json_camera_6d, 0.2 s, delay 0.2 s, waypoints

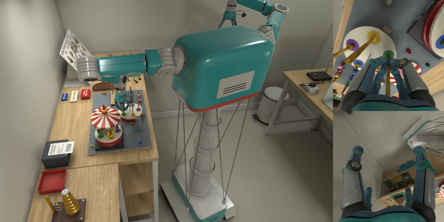R 405 -545 1615, -2 76 65, -91 26 -33, 126, tips 0 -73 123, 72 0 123, 0 72 123, -72 0 123. L -253 -11 1411, -1 76 65, 1 65 -76, 1, tips 0 7 123, 7 0 123, 0 -7 124, -8 0 123. Base. Camera 1010, 2 -76 -65
{"right": {"position": [0.405, -0.545, 1.615], "rotation": [0.422, 0.593, -0.686, -0.907, 0.262, -0.331], "gripper": 0.126, "thumb": [0.000, -0.073, 0.123], "index": [0.072, 0.000, 0.123], "middle": [0.000, 0.072, 0.123], "ring": [-0.072, 0.000, 0.123]}, "left": {"position": [-0.253, -0.011, 1.411], "rotation": [1.000, 0.003, 0.017, 0.011, 0.649, -0.761], "gripper": 0.001, "thumb": [0.000, 0.007, 0.123], "index": [0.007, 0.000, 0.123], "middle": [0.000, -0.007, 0.124], "ring": [-0.008, 0.000, 0.123]}, "base": [0.000, 0.000, 0.000]}

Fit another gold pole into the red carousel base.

{"right": {"position": [0.404, -0.545, 1.615], "rotation": [0.422, 0.594, -0.685, -0.906, 0.263, -0.331], "gripper": 0.126, "thumb": [0.000, -0.073, 0.123], "index": [0.072, 0.000, 0.123], "middle": [0.000, 0.072, 0.123], "ring": [-0.072, 0.000, 0.123]}, "left": {"position": [-0.253, -0.009, 1.411], "rotation": [1.000, 0.004, 0.018, 0.012, 0.649, -0.761], "gripper": 0.000, "thumb": [0.000, -0.001, 0.119], "index": [-0.005, 0.000, 0.116], "middle": [0.000, 0.005, 0.116], "ring": [0.003, 0.000, 0.117]}, "base": [0.000, 0.000, 0.000]}
